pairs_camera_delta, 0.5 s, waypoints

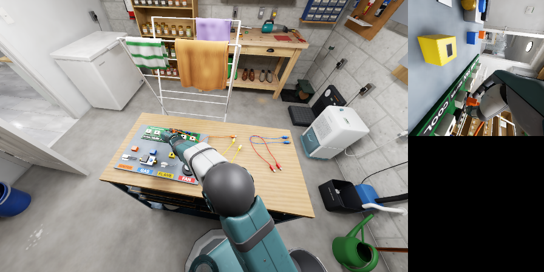R -181 -15 797, 15 -29 95, -98 -20 9, 11, tips 14 28 124, 15 65 125, 6 44 73. Base. Head 58 52. Camera 684, 0 -62 -79

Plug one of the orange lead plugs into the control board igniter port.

position x=+1 y=-4 z=-6 rotation rx=-2.0 ry=+1.8 rz=-1.9 grip=-1 thumb thumb_x=+1 thumb_y=+0 thumb_z=+0 index index_x=+0 index_y=+0 index_z=+0 middle middle_x=+0 middle_y=+0 middle_z=+1 | head pan=-0.1 tilt=+0.0
